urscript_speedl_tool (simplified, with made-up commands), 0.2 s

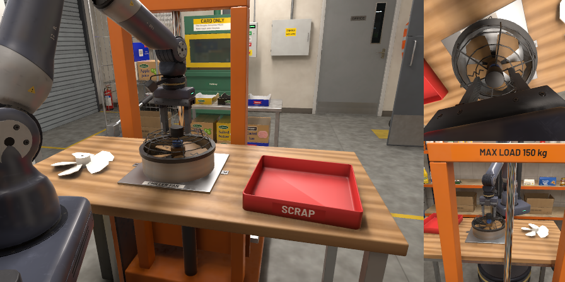R -110 240 820, 0 100 0, -94 0 35, 62. Base. Camera 373, -1 33 95, 100 2 0

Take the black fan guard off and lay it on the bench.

speedl(in_tool([-0.001, 0.000, 0.008, 0.00, 0.00, 0.00]), a=5)
rq_move(110)
set_base([0.000, 0.000, 0.00])
